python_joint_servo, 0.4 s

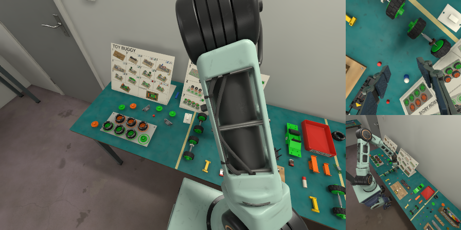R joints -50 41 -40 120 39 30 21, 441 93 122, 6 -9 -99, 61 79 -4, 63. Torso joints 402. Base. Camera -13 160 767, 53 20 -82, 35 -94 0
arm.servo_j([-0.875, 0.712, -0.696, 2.103, 0.689, 0.526, 0.358])
arm.gripper.move(0.063)
torso.move(0.402)
base.move(0.000, 0.000, 0.000)

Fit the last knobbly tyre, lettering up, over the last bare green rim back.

arm.servo_j([-0.640, 0.739, -0.697, 2.056, 0.692, 0.513, 0.255])
